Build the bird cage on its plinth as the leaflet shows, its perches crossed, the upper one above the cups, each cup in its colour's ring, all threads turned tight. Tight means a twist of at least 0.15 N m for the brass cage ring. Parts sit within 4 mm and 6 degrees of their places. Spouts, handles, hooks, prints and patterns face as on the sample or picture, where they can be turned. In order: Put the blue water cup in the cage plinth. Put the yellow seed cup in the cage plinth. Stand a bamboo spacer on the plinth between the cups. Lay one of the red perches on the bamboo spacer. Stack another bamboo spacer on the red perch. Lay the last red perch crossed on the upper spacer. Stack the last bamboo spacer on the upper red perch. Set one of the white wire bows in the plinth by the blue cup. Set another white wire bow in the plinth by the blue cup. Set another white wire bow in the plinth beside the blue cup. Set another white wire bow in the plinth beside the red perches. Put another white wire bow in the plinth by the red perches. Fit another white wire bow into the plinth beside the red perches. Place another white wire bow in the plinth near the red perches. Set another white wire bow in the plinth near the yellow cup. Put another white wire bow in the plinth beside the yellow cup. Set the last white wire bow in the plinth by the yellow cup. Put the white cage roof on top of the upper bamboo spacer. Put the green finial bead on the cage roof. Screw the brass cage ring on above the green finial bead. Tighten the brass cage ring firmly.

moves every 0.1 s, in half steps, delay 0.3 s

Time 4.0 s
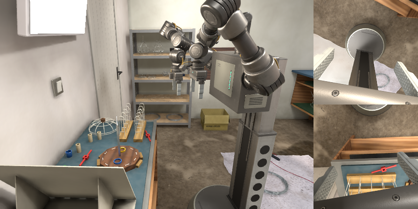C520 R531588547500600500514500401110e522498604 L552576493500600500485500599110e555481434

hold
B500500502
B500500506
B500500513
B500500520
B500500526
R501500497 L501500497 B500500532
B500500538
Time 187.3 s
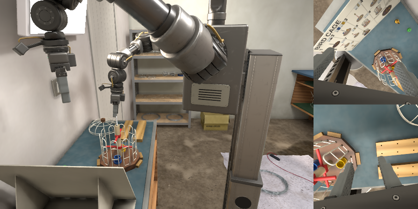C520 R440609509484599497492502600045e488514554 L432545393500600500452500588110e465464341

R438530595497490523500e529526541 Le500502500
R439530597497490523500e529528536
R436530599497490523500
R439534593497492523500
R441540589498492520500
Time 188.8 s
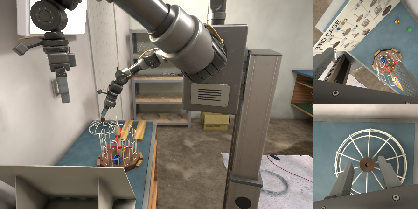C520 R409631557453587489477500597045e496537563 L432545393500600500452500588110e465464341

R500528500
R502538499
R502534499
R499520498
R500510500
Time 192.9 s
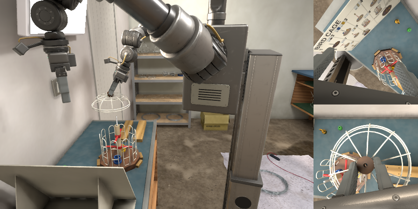C520 R443573491452587490479500598029e492489552 L432545393500600500452500588110e465464341

R532546413
R524558434
R514560454
R507546477e483530468
R507530491
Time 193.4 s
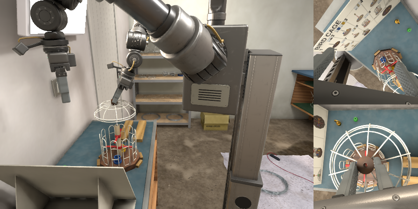C520 R451580469453587490479500598029e482491530 L432545393500600500452500588110e465464341

R504512500
hold
hold
hold
hold
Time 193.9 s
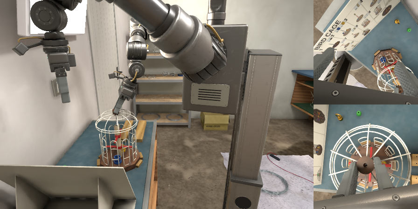C520 R453587466453587490479500598029e480496526 L432545393500600500452500588110e465464341

R500500500
R501502497
R502506496
R502508496
R502510499
R500512500
R501512502
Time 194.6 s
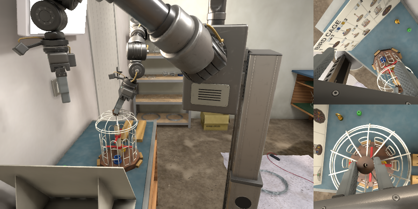C520 R453587466453587490479500598029e479497525 L432545393500600500452500588110e465464341

R501510502
R500510500
R502510499
R502510499
R502510499
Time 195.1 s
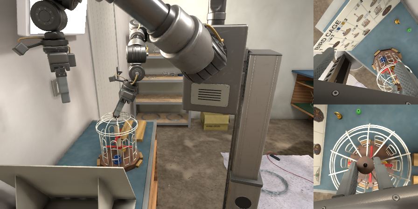C520 R453590466453587490479500598029e479499525 L432545393500600500452500588110e465464341

R500512500
R501512502
R501510502
R500510500
R500510500
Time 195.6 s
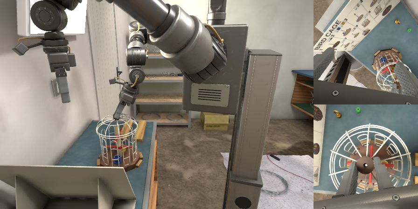C520 R453593465453587490479500598029e478502525 L432545393500600500452500588110e465464341

R502512499
R500510500500502500500
R500510500
R500510500
R503512501
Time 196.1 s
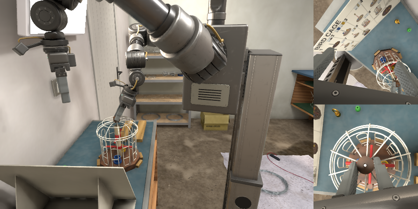C520 R453596466453588490479500598029e478504525 L432545393500600500452500588110e465464341

R503512501
R501510502
R500508500
R500508500
hold
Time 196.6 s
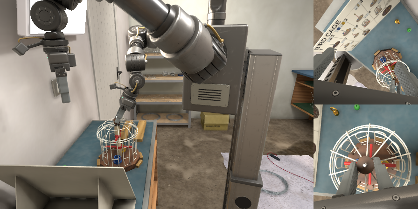C520 R453599466453588490480500598029e477507525 L432545393500600500452500588110e465464341

hold
hold
R500502500500500500515
hold
hold
hold
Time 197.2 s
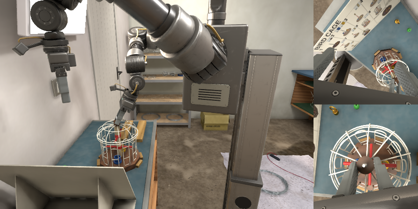C520 R453601465453587490480500598029e477508525 L432545393500600500452500588110e465464341

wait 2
R508482505 L495502519501494497460
R514464512 L489508539502486496460
R524454532 L489522563503476493460
R530460554e519454547 L495540578505470492460
R532480581 L505560583507466491460
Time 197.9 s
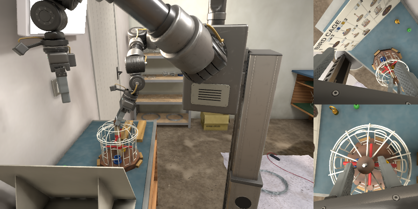C520 R453599466452587490480500598044e478505525 L431545395501600501450500587110e463464344

R530502596 L514576578509464492463
R523522605 L517586567509464492500
R516532605 L514592559509462492500e460560522
R507538605 L508598551509462492500e462564518
R501540607 L501600548512462493500e464570514
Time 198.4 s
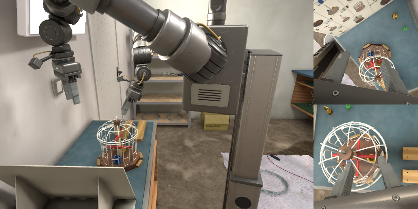C520 R460594483452587490480500598044e484502545 L432558413506600507429500570042e452474355

R494540606 L491602543513462495500
R487538603 L480600537511464496500
R482536606e590534588 L468600536511462496500
R479532606 L458596535512462497500
R480526607 L446590535513462499500
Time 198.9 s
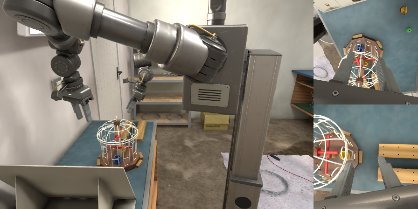C520 R461603509453588490480500598044e502514573 L432582425509598517410500544041e443491359

R485520607 L441586533513464499500
R491514598 L433582536513464499500
R496510586 L428580536512462500500
R500506563 L422576537513462502500
R499502538 L422574537513462502500
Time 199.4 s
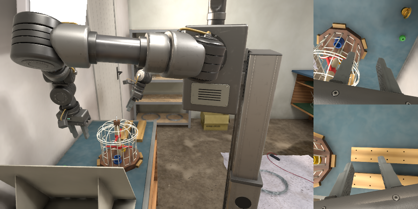C520 R456610535453588490480500598044e522519589 L420605434505596529401501515041e438511364

R500500516 L419574537514462503500
L422576537514462503500
L427578534512464504500
L435582532510464505500
L450578525510468505500
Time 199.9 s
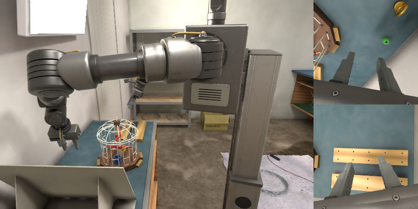C520 R456611547453587490480500598044e528520592 L402624443494592539402501482041e437530374

L463572520509472507500
L477552509506480506500
L488532503505488504500
L495514499
hold
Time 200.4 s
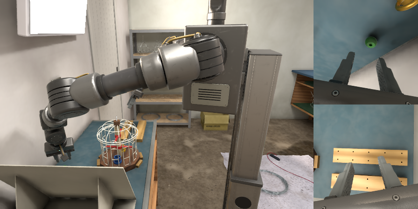C520 R456611547453587490480500598044e528520592 L389643450480588543410501457041e441547385

hold
hold
L500498500
L500502500
L500516500
L502532499
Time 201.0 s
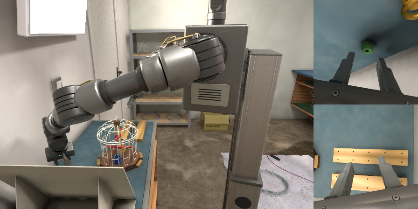C520 R456611546453587490480500598044e528520592 L388646450478587543411500454041e442549385

L502536499
L500528500
L501514502498500501500
L502506499
hold
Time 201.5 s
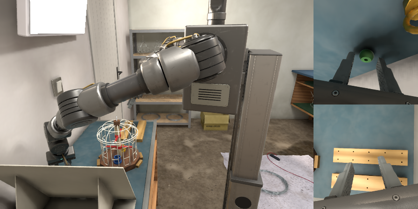C520 R456611546453587490480500598044e528520592 L388652450478587543411500454041e444554388

hold
hold
L500500500500500500460
hold
hold
L500500500
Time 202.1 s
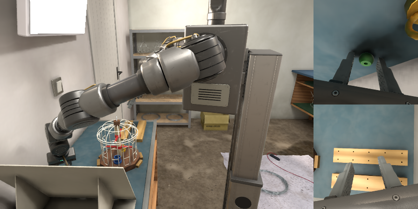C520 R456611546453587490480500598044e528520592 L388653450478588543411500454039e444554389

hold
hold
L503480501500496500500
L508456502500494500500
L519430505500488500500
L534416510500482500500e479438450
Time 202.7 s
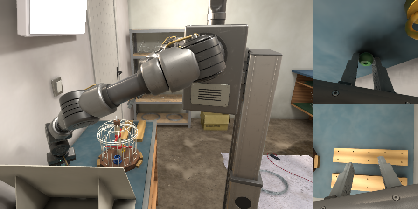C520 R456611546453587490480500598044e528520592 L389652450477588542412500453025e443553388

L551410516500476500500e483440452
L562410519502474499500e486444464
L571412521502474499500
L573414521499474498500
L573416521499474498500
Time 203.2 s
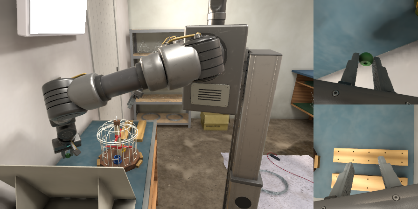C520 R456611546453587490480500598044e528520592 L398632453470587539420500440025e439540376

L571414521499472498500
L570414519499472498500
L571414518499472498500
L573414517497474499500
L573414517498474501500e498414583
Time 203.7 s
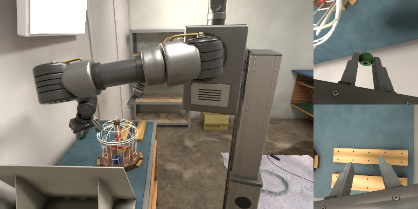C520 R456611546453587490480500598044e528520592 L415611458463587531436500423025e437529378

L576416517500472500500e510380602
L580422517499472498500e526360617
L589440516496472498500e546358627
L592456517496474498500e564370634
L584486515497478499500e568408625
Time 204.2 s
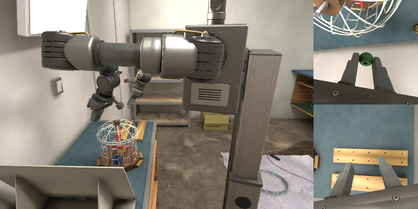C520 R456611546453588490480500598044e528520592 L433591462456587523454501411025e438506397

L568504513499482498500e563440605
L542520508499490498500e542476570
L520518502
L504512500
hold
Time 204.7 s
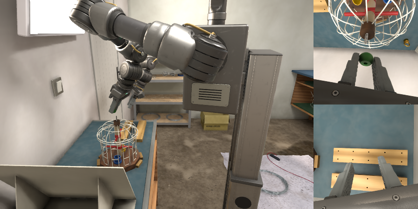C520 R456611547452587490480500598044e528520592 L451587466454587515470500405025e452485424

hold
L502500499
hold
L500502500
L501504502
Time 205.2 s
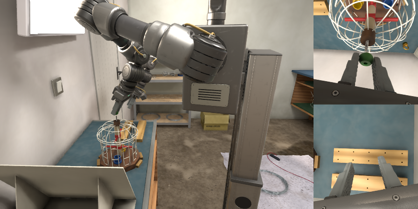C520 R456611546453587490480500598044e528520592 L452588466454588514470500405025e452486425

L501508502
L503510501
L501512502
L500512500
L500512500
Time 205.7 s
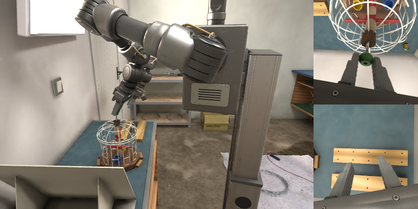C520 R456611546453587490480500598044e528520592 L452590466454588514470500405025e452487426

L500512500
L500512500
L502512499
L502510499
L500510500
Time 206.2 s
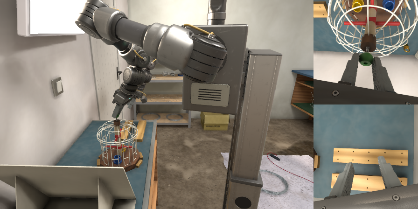C520 R456611546453587490480500598044e528520592 L452593466454588514470500405025e451490427

L500512500
L500512500
L500512500
L500508500
hold
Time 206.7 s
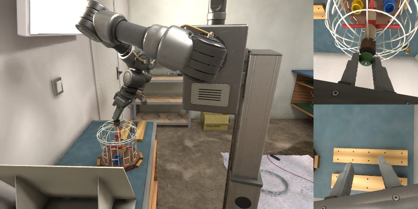C520 R456611546453587490480500598044e528520592 L452596466454588514470500405025e451492428

hold
L501500497
hold
hold
L500500500500500500516
hold
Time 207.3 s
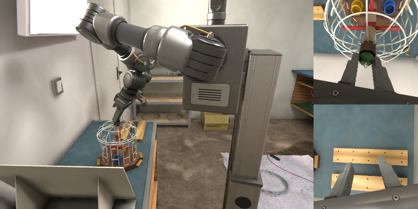C520 R456611546453587490480500598044e528520592 L452597466454588514470500405025e451493428

hold
hold
hold
hold
L502482496500496500492
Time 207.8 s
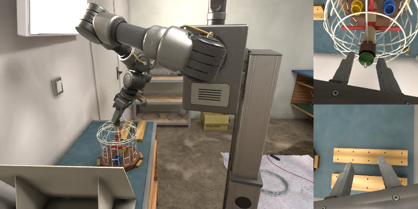C520 R456611546453587490480500598044e528520592 L452597466454588514470500405041e451494428

L504464491499492498500
L497448476500484496500
L486446462498474492500
L469460449498466489500
L453478442499462487500e481474434
L441502437499462487500
L439514441500462488500
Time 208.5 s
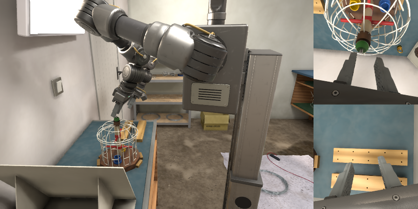C520 R456611547453587490480500598044e528520592 L451587461456589508482500402033e451484421

L440528447500462488500
L441536452502460487500
L441544456502460487500
L440548459503462489500
L440550462504462491500
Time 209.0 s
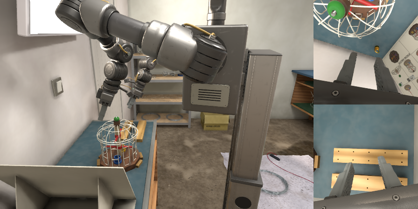C520 R456611546453587490480500598044e528520592 L437589447465594495515500401033e444487405

L442552465505462490500
L444552468505460490500
L443554471505462490500e484564470
L443554471507462491500e487564471
L440556470508462490500e490562476
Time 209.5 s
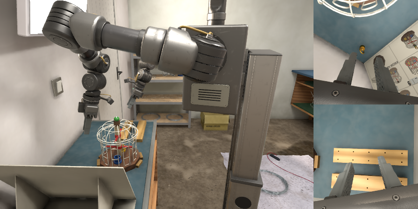C520 R456611546453587490480500598044e528520592 L423601437478597488547500412033e439500396

L441556472509460492500
L442556474509460492500
L444558477510460494500
L445558479510462494500
L449564481510462494500
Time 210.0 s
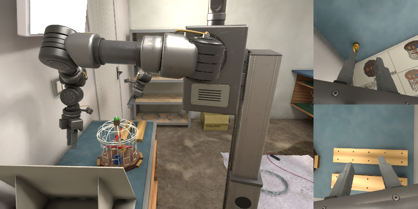C520 R456611546453587490480500598044e528520592 L408615430490599489573500432033e437515391

L455568483511462496500
L467568487510466497500
L476564491508470498500
L486550497506478499500
L493532497504486500500
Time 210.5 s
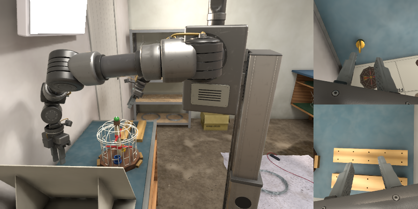C520 R456611546453587490480500598044e528520592 L396631425499600496591500459033e438531394

L497514499503494501500
hold
hold
hold
L500516500500500500495
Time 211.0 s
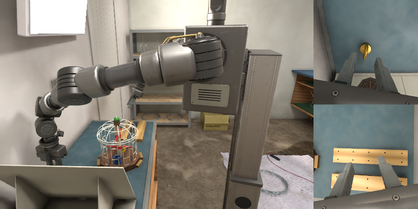C520 R456611546453587490480500598044e528520592 L393640424500600500596500472033e440539397

L501534502500498500500
L503548501
L500546500
L500536500
L500522500
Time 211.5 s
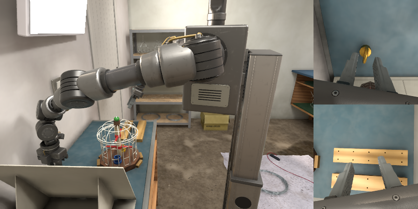C520 R456611546453587490480500598044e528520592 L394645424500600500596500473028e441543400

hold
hold
L499500498
hold
hold
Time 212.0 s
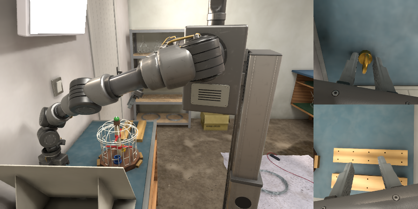C520 R456611546453587490480500598044e528520592 L394650424500600500596500473028e444549404

hold
L500500500500500500472
hold
hold
hold
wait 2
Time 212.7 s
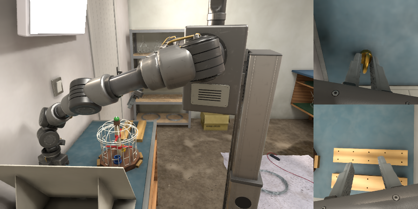C520 R456611546453587490480500598044e528520592 L393651424500600500596500473006e444549404

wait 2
L504478502
L509456507500498500500
L515430514500496500500
L532418523500494500500e472422449
L547408535500494500500
L558410542500494500500
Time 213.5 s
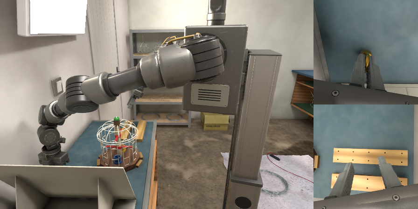C520 R456611546453587490480500598044e528520592 L394645425500600500597500474005e440542398

L564414548501492497500
L565416550501492497500
L567418549499492498500
L567418549500492500500e497446507
L565414550500492500500e501430518
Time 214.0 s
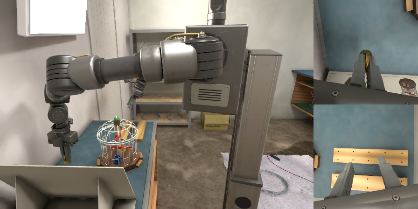C520 R456611546453587490480500598044e528520592 L407624435500600500598500480005e437525389

L564412548499492498500e504418526
L564414545499492498500e509418530
L563412544501492497500e513414529
L566416544501494497500e517418532
L567418546499492498500e519430535
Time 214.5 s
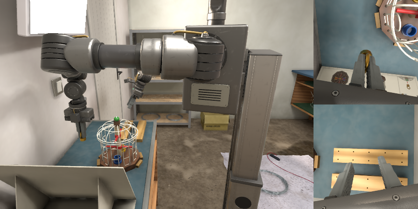C520 R456611546453588490480500598044e528520592 L422603446499600500599501486005e437508393

L574434549499492498500e519450543
L576452552500492500500e523452549
L571480548500494500500e521466550
L557504540499496498500e513494546
L536516525501496497500e506510529
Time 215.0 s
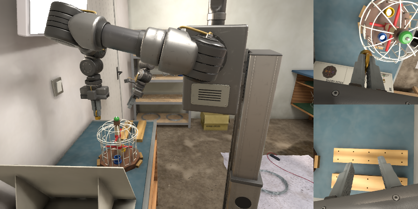C520 R456611546453587490480500598044e528520592 L439585458500600500600500493005e442492402

L517518513
L504512502
hold
hold
hold
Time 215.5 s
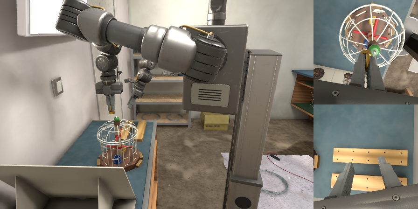C520 R456611546453587490480500598044e528520592 L449586465500600500600500496005e443492409

L503500501500500500508
L504500500
L506500499
L509500499
L512500500
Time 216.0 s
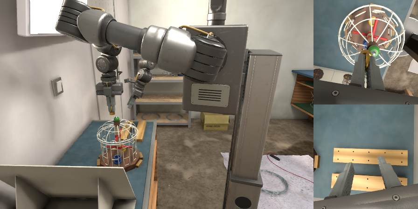C520 R456611546453587490480500598044e528520592 L449586465500600500600500496005e443492409

L513500502
L513500502
L511500503
L510502501
L507504500
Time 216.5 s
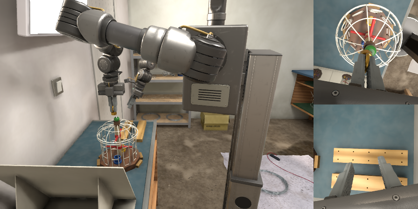C520 R456611546453587490480500598044e528520592 L451586466500600500600500496006e443493410

L506508499
L502510499
L500510500
L500508500
L500506500
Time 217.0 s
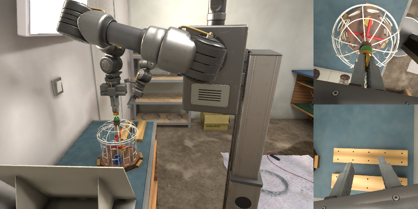C520 R456611546453587490480500598044e528520592 L453587466500600500600500496006e443494410

L500506500
L500506500
L500498500
hold
hold
